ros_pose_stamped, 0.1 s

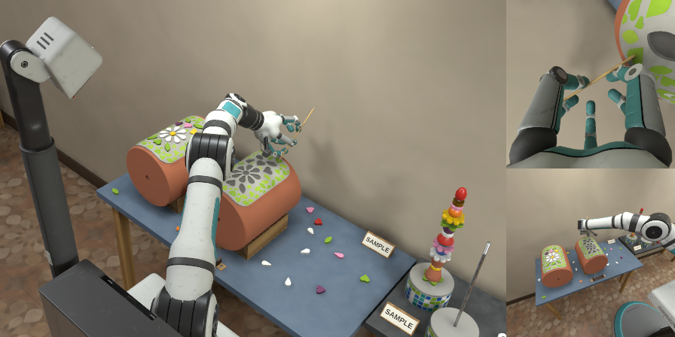R 821 315 286, 70 -37 -60, 39 91 -11, 49, tips 0 -17 141, 38 0 145, 23 33 146, -23 33 146, -38 2 144. Base. Camera -403 -521 1298, 62 50 -61, 65 -76 4
pose: {position: {x: 0.8214, y: 0.3153, z: 0.2857}, orientation: {x: 0.155, y: 0.882, z: -0.136, w: 0.423}}
gripper: {position: 0.0486}
thumb: {thumb_x: 0.0000, thumb_y: -0.0169, thumb_z: 0.1411}
index: {index_x: 0.0381, index_y: -0.0004, index_z: 0.1448}
middle: {middle_x: 0.0234, middle_y: 0.0325, middle_z: 0.1463}
ring: {ring_x: -0.0233, ring_y: 0.0325, ring_z: 0.1462}
little: {little_x: -0.0375, little_y: 0.0022, little_z: 0.1438}
base: {forward: 0.0000, left: 0.0000, turn_left: 0.000}

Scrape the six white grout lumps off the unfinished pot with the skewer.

pose: {position: {x: 0.8235, y: 0.3206, z: 0.2866}, orientation: {x: 0.155, y: 0.882, z: -0.136, w: 0.424}}
gripper: {position: 0.0339}
thumb: {thumb_x: 0.0000, thumb_y: 0.0092, thumb_z: 0.1179}
index: {index_x: 0.0384, index_y: -0.0123, index_z: 0.1463}
middle: {middle_x: 0.0233, middle_y: 0.0330, middle_z: 0.1464}
ring: {ring_x: -0.0234, ring_y: 0.0328, ring_z: 0.1463}
little: {little_x: -0.0382, little_y: -0.0121, little_z: 0.1464}
